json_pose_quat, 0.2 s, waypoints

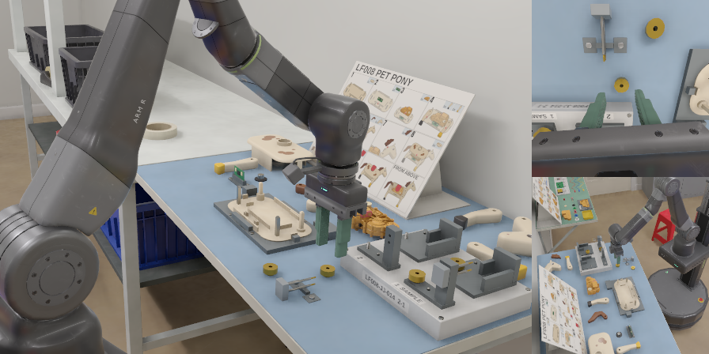R 527 -142 64, 0 0 -100, 30 95 -1, 42. Base. Camera -289 -642 545, 73 58 -36, 63 -77 3
{"arm": {"position": [0.527, -0.142, 0.064], "rotation": [0.002, -0.151, -0.989, 0.002], "gripper": 0.042}, "base": [0.000, 0.000, 0.000]}

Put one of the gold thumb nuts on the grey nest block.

{"arm": {"position": [0.526, -0.139, 0.047], "rotation": [0.002, -0.131, -0.991, 0.002]}}
